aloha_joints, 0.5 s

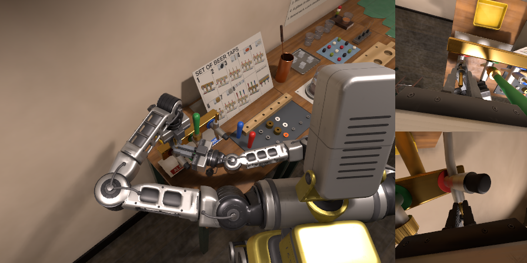R joints 59 -18 -98 76 -40 -29 -79, 345 365 187, 37 93 1, -93 37 0, 10. L joints 132 82 -121 117 -81 96 -109, 347 369 226, 0 0 -100, 59 -81 0, 22. Torso joints 472. Base. Camera -179 304 1052, 57 -2 -82, -7 -100 -3
[2.298, 1.428, -2.118, 2.050, -1.407, 1.684, -1.910, 0.20, 1.022, -0.306, -1.714, 1.325, -0.694, -0.511, -1.375, 0.09, 0.472, 0.000, 0.000, 0.000]

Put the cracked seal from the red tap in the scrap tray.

[2.324, 1.414, -2.079, 2.031, -1.368, 1.736, -1.909, 0.00, 1.023, -0.305, -1.719, 1.323, -0.686, -0.510, -1.378, 0.00, 0.472, 0.000, 0.000, 0.000]
